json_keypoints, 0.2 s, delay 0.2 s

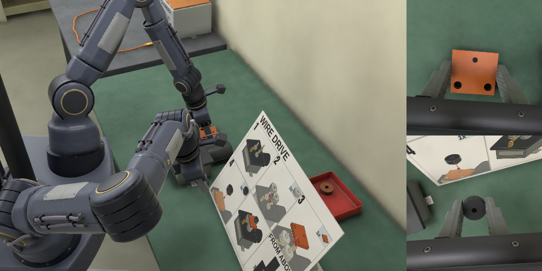R 427 4 165, 28 16 -95, 17 -98 -11, 28. L 432 380 16, 29 6 -96, 19 -98 0, 59. Base. Camera 461 -808 1023, -3 76 -65, 100 4 0
{"right": {"points": [393.8, -14.2, 278.4, 423.3, 28.0, 167.3, 431.4, -19.1, 162.0]}, "left": {"points": [397.2, 372.9, 130.6, 439.5, 341.0, 15.9, 424.4, 418.5, 16.0]}, "base": [0.0, 0.0, 0.000]}

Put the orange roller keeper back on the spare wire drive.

{"right": {"points": [393.8, -14.1, 278.4, 425.6, 14.4, 165.8, 428.9, -5.2, 163.6]}, "left": {"points": [396.7, 373.6, 154.5, 438.7, 345.6, 40.3, 425.5, 413.8, 39.8]}}
